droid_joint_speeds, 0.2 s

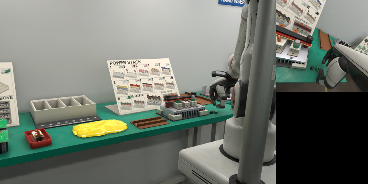R joints 45 10 126 60 18 -86, 493 -323 33, 4 -1 -100, 92 -38 4, 11, tips 24 43 154, 25 90 156, 9 62 105, -14 57 94, -31 56 84. Torso joints 428. Base. Camera -399 670 398, 85 -48 -22, -49 -87 2

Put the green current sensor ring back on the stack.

[0.00, 0.02, 0.00, 0.06, -0.01, -0.05, 0.92, 0.000, 0.000, 0.000, 0.000, 0.000, 0.000, 0.000, 0.000, 0.000, 0.000, 0.000, 0.000, 0.000, 0.000, 0.000, 0.000, 0.000, 0.000, 0.00]
